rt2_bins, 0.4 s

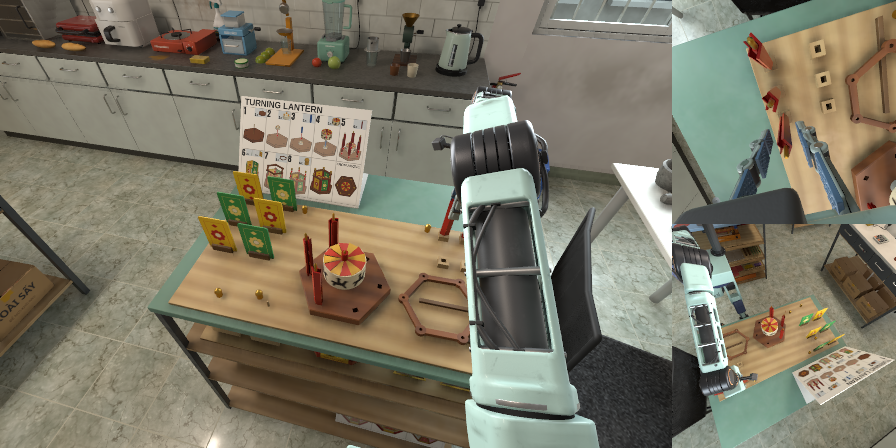R 705 7 134, 1 -1 -100, -100 0 -1, 40. Base. Camera -1 155 719, 68 17 -71, 25 -97 0

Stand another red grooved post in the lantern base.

0 128 128 126 128 128 128 239 128 128 128
